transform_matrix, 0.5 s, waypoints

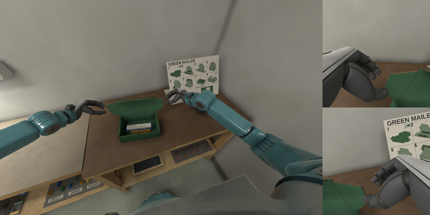R 559 -182 162, 30 71 -63, 92 -39 0, 32, tips 15 23 125, 21 68 125, 4 71 125. L 589 174 159, 16 -76 -62, -98 -22 1, 32, tips 15 -22 124, 21 -70 125, 4 -69 125. Base. Head -16 47. Camera 131 -22 585, 66 -19 -73, -27 -96 0
right matrix: 0.245 0.921 0.301 0.559 0.583 -0.389 0.714 -0.182 0.775 0.000 -0.632 0.162; gripper: 0.032; thumb: 0.015 0.023 0.125; index: 0.021 0.068 0.125; middle: 0.004 0.071 0.125
left matrix: 0.144 -0.976 0.165 0.589 -0.608 -0.218 -0.763 0.174 0.781 0.009 -0.625 0.159; gripper: 0.032; thumb: 0.015 -0.022 0.124; index: 0.021 -0.070 0.125; middle: 0.004 -0.069 0.125
base: 0.000 0.000 0.000
head: -0.278 0.819

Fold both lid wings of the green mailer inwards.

right matrix: 0.264 0.909 0.323 0.560 0.576 -0.417 0.703 -0.148 0.774 0.001 -0.633 0.162; gripper: 0.017; thumb: 0.015 0.032 0.125; index: 0.021 0.060 0.125; middle: 0.004 0.063 0.125
left matrix: 0.124 -0.980 0.154 0.594 -0.616 -0.198 -0.763 0.138 0.778 0.000 -0.628 0.162; gripper: 0.018; thumb: 0.015 -0.029 0.124; index: 0.021 -0.060 0.125; middle: 0.004 -0.061 0.125
head: -0.277 0.819
